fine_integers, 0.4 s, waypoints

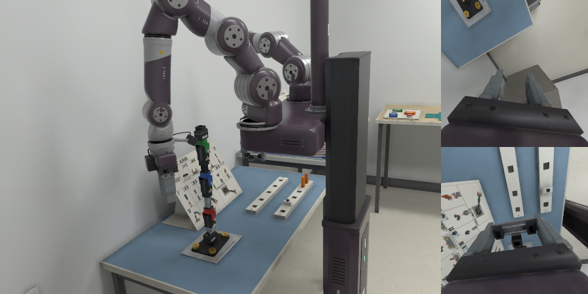R 315 -284 241, 0 -1 -100, -100 0 0, 83. L 235 412 372, 0 -1 -100, -78 62 0, 48. Base. Camera -364 1106 762, 50 -82 -29, -86 -50 -8
31504,-28401,24095,22152,-22195,68,8297,23548,41243,37235,13678,-28226,108,4839,0,0,0

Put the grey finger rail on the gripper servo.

32008,-17554,34988,22177,-22214,-98,6100,23529,41326,37233,13682,-28233,131,4839,-2,2,0
